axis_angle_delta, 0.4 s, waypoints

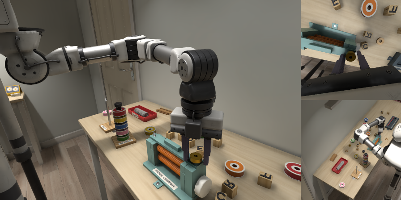R 522 -431 119, -1 -1 -100, 49 -87 0, 37. Base. Camera 252 -650 389, 53 79 -32, 81 -58 -8

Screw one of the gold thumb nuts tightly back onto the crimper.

position: 0.0 0.0 0.0; rotation: 0.03 0.00 1.00 14.0; gripper: 0.0
base: 0.0 0.0 0.0
